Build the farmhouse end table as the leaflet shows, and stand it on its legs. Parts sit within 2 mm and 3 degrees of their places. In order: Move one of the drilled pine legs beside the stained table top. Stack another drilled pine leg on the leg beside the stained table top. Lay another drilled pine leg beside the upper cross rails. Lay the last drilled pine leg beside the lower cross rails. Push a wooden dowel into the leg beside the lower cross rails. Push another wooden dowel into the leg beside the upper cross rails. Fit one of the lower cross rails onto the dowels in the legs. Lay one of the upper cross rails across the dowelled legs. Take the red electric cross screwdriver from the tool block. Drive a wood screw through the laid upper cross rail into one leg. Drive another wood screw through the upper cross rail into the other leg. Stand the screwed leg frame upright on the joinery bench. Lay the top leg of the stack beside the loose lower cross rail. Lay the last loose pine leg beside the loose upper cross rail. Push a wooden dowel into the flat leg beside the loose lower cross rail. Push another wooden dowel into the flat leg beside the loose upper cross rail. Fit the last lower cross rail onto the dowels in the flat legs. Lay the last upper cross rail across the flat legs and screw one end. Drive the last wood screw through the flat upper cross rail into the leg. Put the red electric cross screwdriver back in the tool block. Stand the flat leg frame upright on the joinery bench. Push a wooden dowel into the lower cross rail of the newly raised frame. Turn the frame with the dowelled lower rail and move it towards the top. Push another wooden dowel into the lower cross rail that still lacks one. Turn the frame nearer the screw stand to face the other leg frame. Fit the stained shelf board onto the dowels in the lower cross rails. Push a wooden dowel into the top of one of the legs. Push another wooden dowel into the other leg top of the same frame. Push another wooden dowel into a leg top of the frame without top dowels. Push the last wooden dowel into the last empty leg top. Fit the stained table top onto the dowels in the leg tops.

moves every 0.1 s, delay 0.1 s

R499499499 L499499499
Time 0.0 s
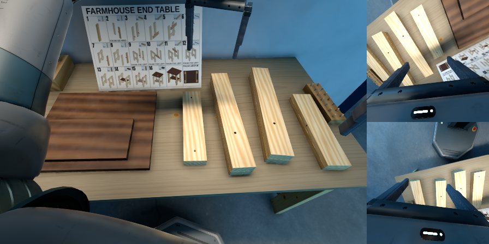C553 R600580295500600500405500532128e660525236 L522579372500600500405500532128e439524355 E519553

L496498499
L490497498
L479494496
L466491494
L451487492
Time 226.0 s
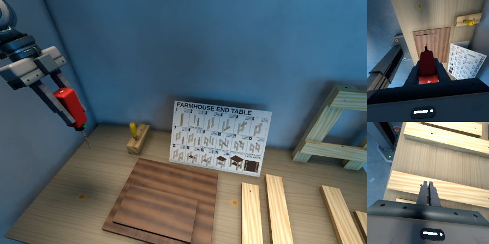C541 R654689283451587510519499598006e666574216 L425582347531595494519500598042e349546293 E511540

R495512491
R498510496
R499506498
hold
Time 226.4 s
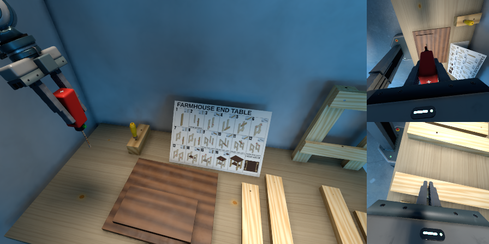C541 R653693280451587510519499598006e666575216 L425582347531595494519500598042e349546293 E511540

hold
hold
hold
R500503499
R500506499
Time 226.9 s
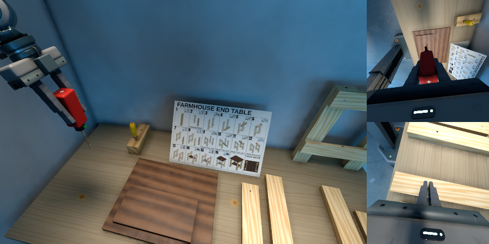C541 R653693280451587510519499598006e666575216 L425582347531595494519500598042e349546293 E511540

R500508499
R500509499500500500510
R499508499500500500509
R499504500
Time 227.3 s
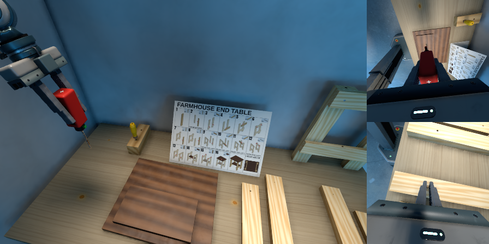C541 R653696280451587510519499598016e666577217 L425582347531595494519500598042e349546294 E511540

R499495499
R499489499
R499484499499500500500
R499483499
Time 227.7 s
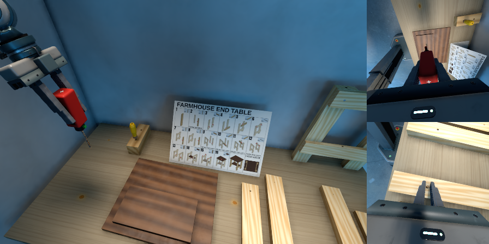C541 R652695280451587510519499598015e666576216 L425582347531595494519500598042e349546293 E511540

hold
R499493500
hold
R500498500500500500485
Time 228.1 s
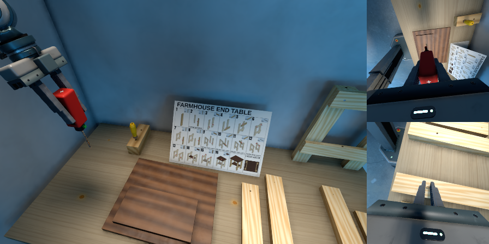C541 R652691280451587509519500598015e666574215 L425582347531595494519500598042e349546293 E511540

hold
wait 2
R499499499
R499501499
R499503499
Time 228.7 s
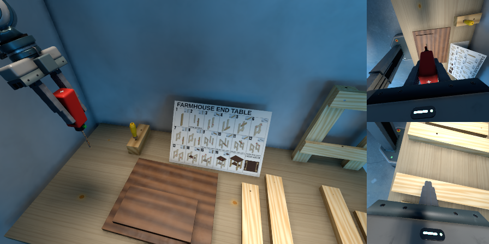C541 R652691281451587509519500598000e666574216 L425582347531595494519500598042e349546293 E511540

R500506499
R500508499
R500511499
R500515499
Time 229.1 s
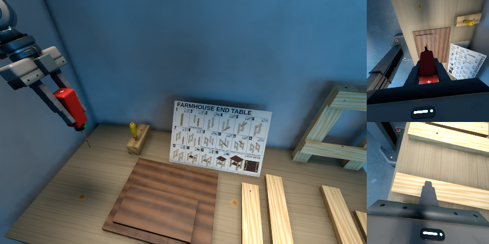C541 R653692281451586509519500598000e666575216 L425582347531595494519500598042e349546294 E511540

R500516499
R500516499
R500516499
R500516499
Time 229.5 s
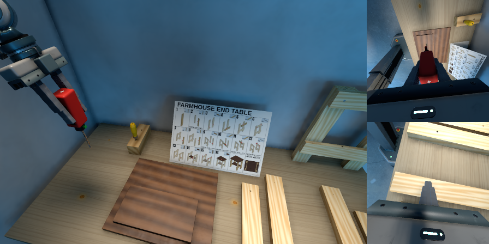C541 R653695281450586509519500598000e666577218 L425582348531595494519500598042e350546294 E511540

hold
hold
hold
hold
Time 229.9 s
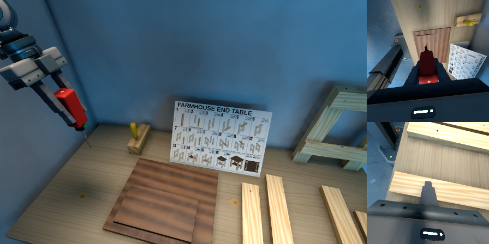C541 R654695281450586509519500598000e667578219 L426582348531595494519500598042e350546294 E511540

R499508499
R499501499
R500489499
R501477500500501499519
R505472504501506500500
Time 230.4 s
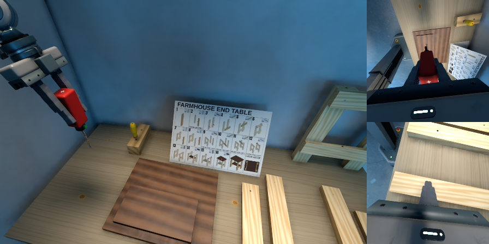C541 R652694281450586509519501598000e666575216 L425582348531595494519500598042e349546294 E511540

R510475507501511500500
R516485514500519500500
R524492520500525500500
R530496525500530500500
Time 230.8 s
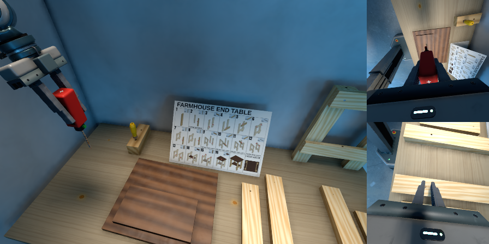C541 R656687284452587516531500595019e666572214 L425582347531595494519500598042e349546294 E511540

R533498526500532500500
R534497527500533500500
R534497526501534500500
R536497528501535499500
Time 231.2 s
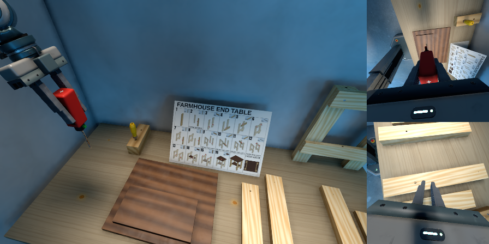C541 R666687292460587530561501579019e666572213 L425582347531595494519500598042e349546293 E511540

R539497529500537499500
R542497531500539499500e500498506
R543497531500541500500
R545497531501543500500
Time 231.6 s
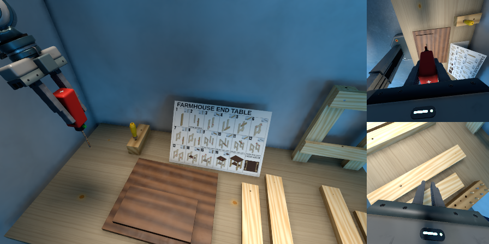C541 R678686301475587543587500549019e666572215 L425582347531595494519500598042e349546293 E511540

R545497531501543500500
R544497529501541499500
R541497527500539499500
R539496525500537499500
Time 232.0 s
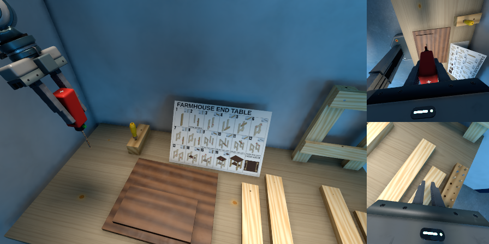C541 R692686311496587549600500507019e666572219 L425582347531595494519500598042e349546293 E511540

R537496524500536500500e499499529
R537496522501535499500
R535496521501533499500
R532496518501530499500
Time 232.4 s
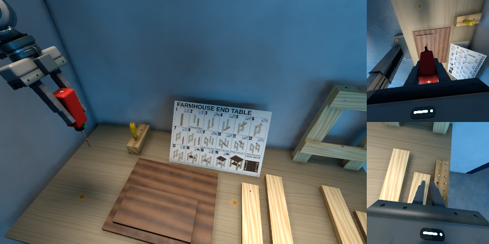C541 R703685318515587547595500470019e666572227 L425582347531595494519500598042e349546293 E511540

R526497514501523499500
R519497510501517499500
R511498505500510500500
hold
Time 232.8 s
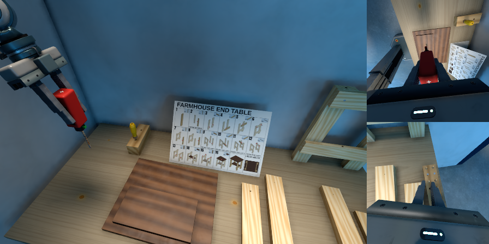C541 R711685322526587543585500448019e665574233 L425582347531595494519500598042e349546293 E511540

R501499500500502500500
hold
R499499499
hold
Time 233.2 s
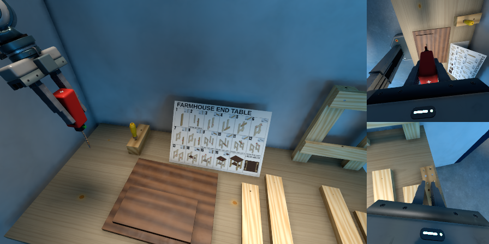C541 R712685323527587542584500445019e665574233 L425582347531595494519500598042e349546293 E511540

R500499499
R501502501
R502506504
R504512508
R507517511
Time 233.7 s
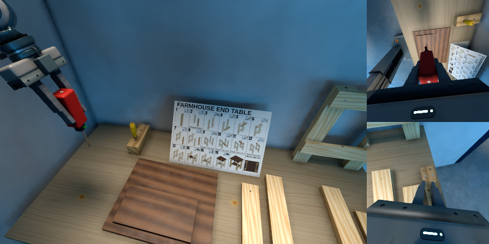C541 R712686324527587542584500445019e665575235 L425582347531595494519500598042e349546293 E511540

R507520511
R506521509
R503518504
R501513501
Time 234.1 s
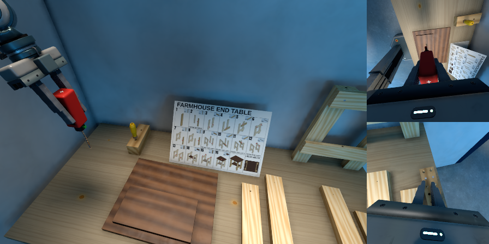C541 R714692327527587542584500445019e662581241 L425582347531595494519500598042e349546293 E511540

R500507500
hold
hold
R499500499500500500481
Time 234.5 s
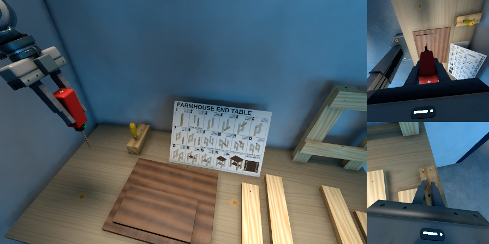C541 R714695328527587542584500445019e662583243 L425582347531595494519500598042e349546293 E511540

hold
hold
hold
hold
hold
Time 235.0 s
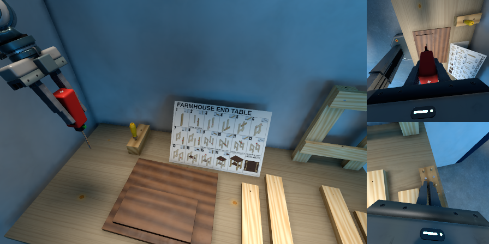C541 R714695328527587542584500445006e662583243 L425582347531595494519500598042e349546293 E511540

R500493499
R500487499
R500480499
R498476499
R494474498500498500500
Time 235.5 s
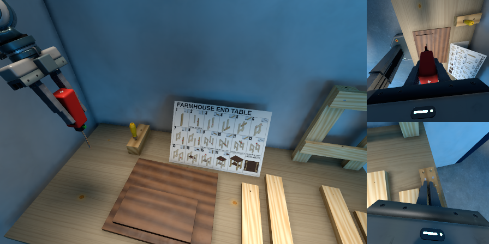C541 R714691327528587542584500445006e663580241 L425582347531595494519500598042e349546293 E511540

R487474497500496500500
R476478495500491500500
R462484492500487500500e507483478
R447487489500481500500e506482471
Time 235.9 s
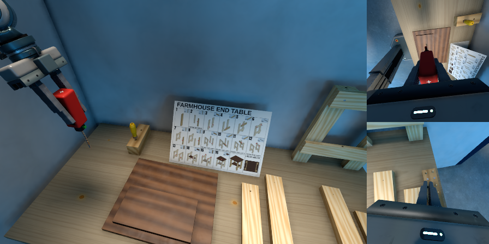C541 R709684326525587543587499451006e665574234 L425582347531595494519500598042e349546293 E511540

R434490486500476501500e506484470
R426491485500474501500e504486468
R422494483500472501500e503489471
R421497483501472501500e502493476
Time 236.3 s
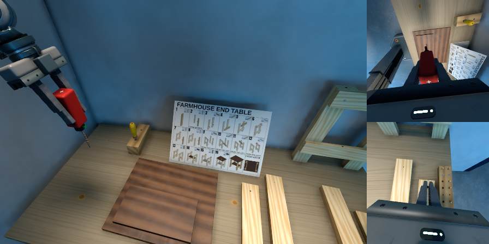C541 R688682323513587548597499475006e666569225 L425582347531595494519500598042e349546293 E511540

R420501483500471501500e501495481
R417504482500470501500e501496488
R413505480500469501500
R410506479500468501500
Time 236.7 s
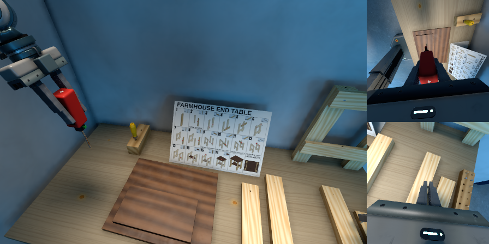C541 R664682317498587550600499506006e667567219 L425582347531595494519500598042e349546293 E511540

R408506478500467501500
R408507477500467501500
R408507477500467501500
R408507477500467501500
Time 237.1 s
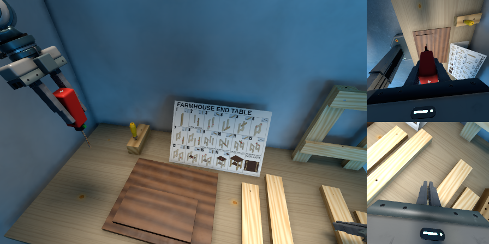C541 R636684311481587546592500540006e667568219 L425582347531595494519500598042e349546293 E511540

R410507478500468501500e498510523
R418506479500470500500e498510524
R429505481500474500500e497510526
R445504485500480500500
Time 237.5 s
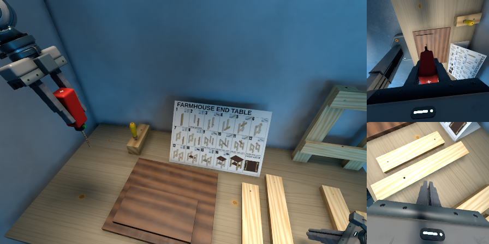C541 R610686305467587537574499567006e666572225 L425582347531595494519500598042e349546293 E511540

R462502488500486501500
R478501493
R489500495500496501500
hold
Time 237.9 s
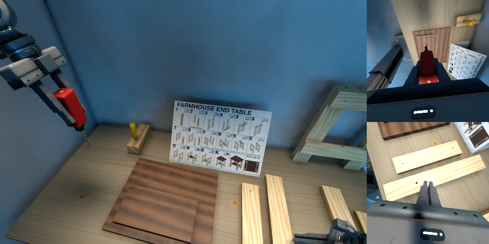C541 R600687302462586533566500575006e666573229 L425582347531595494519500598042e349546293 E511540

hold
hold
hold
R495501497
R488503493
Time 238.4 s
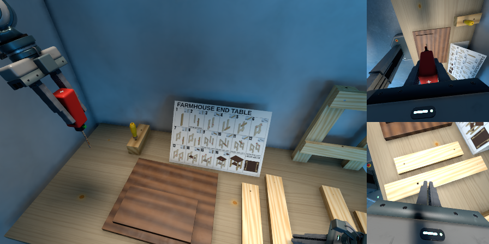C541 R600687302462586533565500576006e666573229 L425582347531595494519500598042e349546293 E511540

R479505487
R474508484
R477510486
R484512489
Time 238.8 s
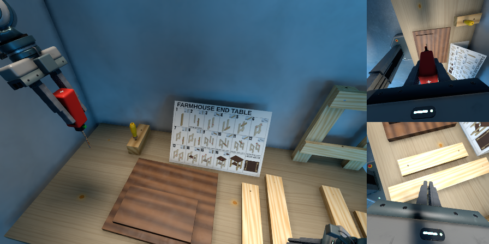C541 R593690298462586533565500576006e665577229 L425582347531595494519500598042e349546293 E511540

R491511494
R496510497
hold
R500503499
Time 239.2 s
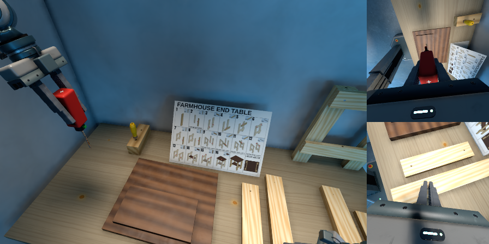C541 R591693297462586533565500576006e664580230 L425582347531595494519500598042e349546293 E511540

hold
hold
R500504499
R500506499
R500508499
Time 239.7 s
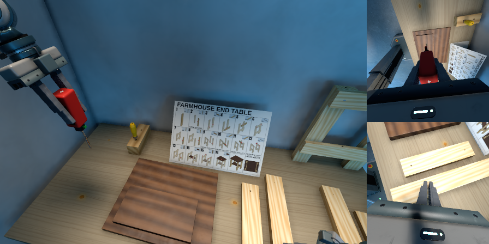C541 R591694297462586533565500576006e664581230 L425582347531595494519500598042e349546293 E511540

R500509499500500499510
R500508499500500499509
hold
R500502500500500500500
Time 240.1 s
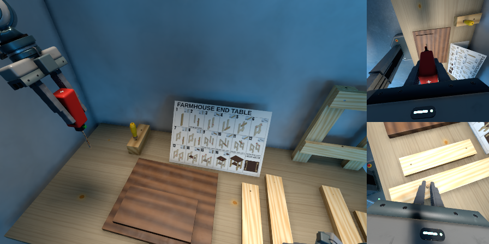C541 R591696297462587533565500576015e664582231 L425582347531595494519500598042e349546293 E511540

R500499499
R500494499
R500489499
R500485500
